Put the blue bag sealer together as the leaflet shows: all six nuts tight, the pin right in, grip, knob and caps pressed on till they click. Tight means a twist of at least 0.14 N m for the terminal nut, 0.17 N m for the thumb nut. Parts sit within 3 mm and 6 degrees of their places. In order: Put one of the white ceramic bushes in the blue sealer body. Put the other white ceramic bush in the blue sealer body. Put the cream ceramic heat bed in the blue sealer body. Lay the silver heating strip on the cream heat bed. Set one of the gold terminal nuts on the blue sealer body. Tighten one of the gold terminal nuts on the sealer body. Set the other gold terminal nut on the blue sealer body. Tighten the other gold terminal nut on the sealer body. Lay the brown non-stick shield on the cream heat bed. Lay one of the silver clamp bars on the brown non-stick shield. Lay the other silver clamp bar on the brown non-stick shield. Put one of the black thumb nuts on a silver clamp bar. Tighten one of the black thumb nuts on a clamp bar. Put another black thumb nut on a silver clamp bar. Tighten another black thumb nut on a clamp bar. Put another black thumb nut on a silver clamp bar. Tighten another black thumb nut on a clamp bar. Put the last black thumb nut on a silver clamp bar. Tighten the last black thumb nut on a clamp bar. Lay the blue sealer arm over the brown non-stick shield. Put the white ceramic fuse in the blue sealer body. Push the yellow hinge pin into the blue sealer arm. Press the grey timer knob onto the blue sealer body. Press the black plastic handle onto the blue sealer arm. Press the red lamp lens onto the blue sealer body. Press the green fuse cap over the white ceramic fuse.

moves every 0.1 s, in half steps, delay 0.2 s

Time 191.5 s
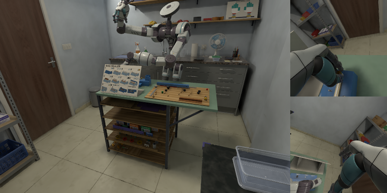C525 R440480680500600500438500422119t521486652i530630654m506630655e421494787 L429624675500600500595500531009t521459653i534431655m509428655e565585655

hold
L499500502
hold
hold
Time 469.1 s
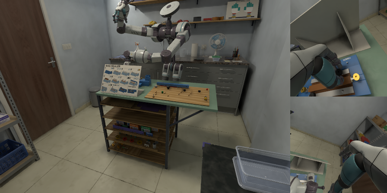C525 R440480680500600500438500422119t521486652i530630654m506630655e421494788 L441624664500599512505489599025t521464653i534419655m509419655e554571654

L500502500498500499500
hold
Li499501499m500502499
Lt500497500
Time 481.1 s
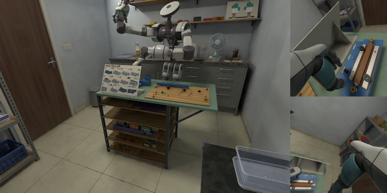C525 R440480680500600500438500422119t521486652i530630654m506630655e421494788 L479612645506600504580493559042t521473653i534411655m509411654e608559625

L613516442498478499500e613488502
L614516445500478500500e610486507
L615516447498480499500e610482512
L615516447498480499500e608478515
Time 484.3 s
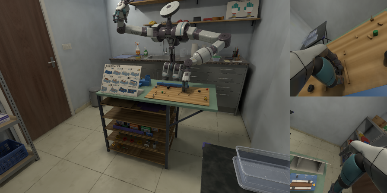C525 R440480680500600500438500422119t521486652i530630654m506630655e421494787 L592640590500600500520500598018t522462654i534425655m509423655e698536646

Lt501489497i499503498m500506498
Lt501491498m500505498
Lt501491498
Lt501491498
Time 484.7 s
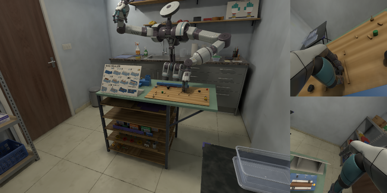C525 R440480680500600500438500422119t521486652i530630654m506630655e421494787 L592640590500600500520500598016t521462653i534427655m509424655e698536646

hold
L501500498
Li499504499
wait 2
L500478500t501490498e503484499
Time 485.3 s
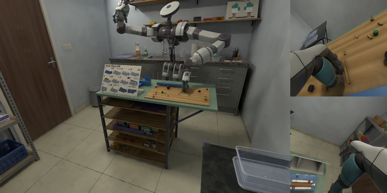C525 R440480680500600500438500422119t521486652i530630654m506630655e421494787 L592640590500600500520500598015t521461653i534427655m509424654e698536646

L495458502
L467446508m500506498
L435454519
L401466525t501489497i499505498
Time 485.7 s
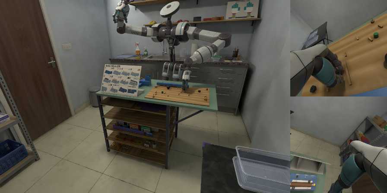C525 R440480680500600500438500422119t521486652i530630654m506630655e421494787 L592635589500600499520500598015t521461653i534427655m509424655e699533646

L382482531
L377490533t501488496e411558454
L377488533m500507498e404554455
L378486536t501488497e400552460
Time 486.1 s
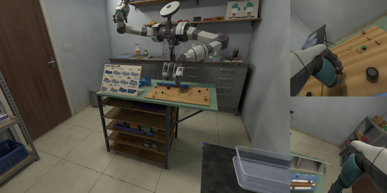C525 R440480680500600500438500422119t521486652i530630654m506630655e421494787 L574628595500600500520500598015t521461653i534428654m509424655e689540640

L380488541e394552466
L380488544e392548471
L383490547e390546475
L385492553e387542480
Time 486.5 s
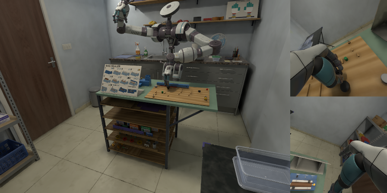C525 R440480680500600500438500422119t521486652i530630654m506630655e421494787 L548625603500600500520500598015t521461653i534427654m509424655e668552631

L386488555e385538486
L390486562e384534492
L393490568e384532496
L396488571e383528503
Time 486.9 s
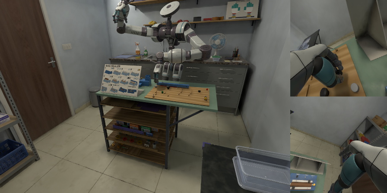C525 R440480680500600500438500422119t521486652i530630654m506630655e422494788 L523623614500600500520500598015t521461653i534427654m509424655e643561627

L397486574e384524510
L400488576e384522514
L401488579e384520519
L404490582e385518526
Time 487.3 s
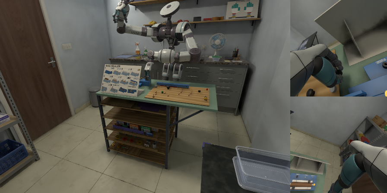C525 R440480680500600500438500422119t521486652i530630654m506630655e422494788 L498620631500600500520500598015t521461653i534427654m509424655e612568628

L405488580499500502500e387514531
L413494573e398510535
L427506562e416512535
L455518538
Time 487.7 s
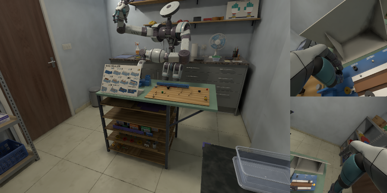C525 R440480680500600500438500422119t521486652i530630654m506630655e421494787 L480618646500600500520500598015t521461653i534427654m509424655e594570633

L483530516
L499524502
Lt502488497m499508497
hold
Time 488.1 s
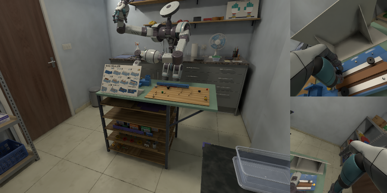C525 R440480680500600500438500422119t521486652i530630654m506630655e421494788 L469621655501600500520500598015t521461653i534427654m509424655e582573639

hold
hold
hold
L499500497
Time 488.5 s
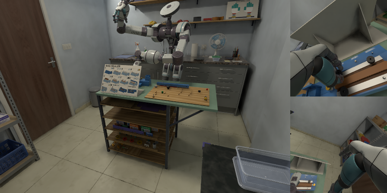C525 R440480680500600500438500422119t521486652i530630654m506630655e421494788 L469622655500600500520500598015t522461653i534427654m509424655e582574639

L497500496
L496502498
L497506501
L500508500
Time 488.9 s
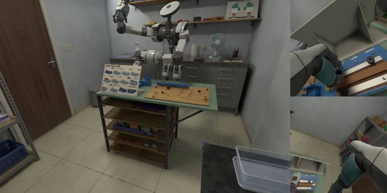C525 R440480680500600500438500422119t521486652i530630654m506630655e421494788 L469622654500600500520500598015t522461653i534427654m509424655e582574639

L500508500
L502512501
L500500500
hold
